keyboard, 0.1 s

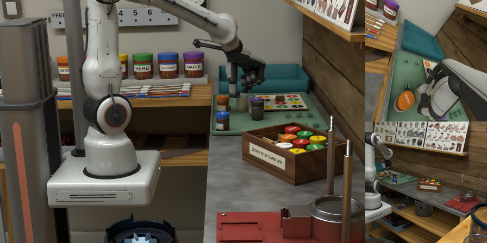R 187 451 1939, 4 100 4, 58 -6 81, 19, tips 24 38 155, 24 94 156, 9 62 99, -14 58 88, -31 57 80. Base. Camera 509, -1 26 96, 100 4 0

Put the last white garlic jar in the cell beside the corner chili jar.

> a1 r4 x15 thumb -1 1 -1
